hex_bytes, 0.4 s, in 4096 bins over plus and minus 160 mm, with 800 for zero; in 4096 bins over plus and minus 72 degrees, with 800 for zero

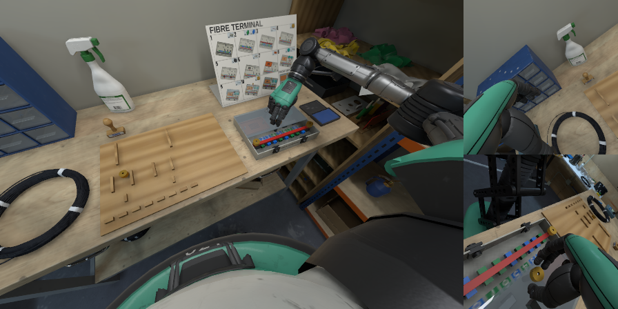R 188 397 441, -1 100 0, -67 -1 -74, 31, tips 15 24 124, 24 69 126, 6 70 125, -10 41 66, -21 39 59. L -462 61 132, 1 100 0, 45 0 -89, 96, tips 15 12 123, 21 -106 124, 4 -106 125, -13 -107 122, -28 -104 102. Base. Head -18 52. Camera 1363, 1 82 57, 100 -2 0

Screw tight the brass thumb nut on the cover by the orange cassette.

81380D8177FF7FD828C9E7FE83A8018007BB8068007CC801800800800800800800800800800800800800000800800800800800800800800800800800800800800800800800800800800
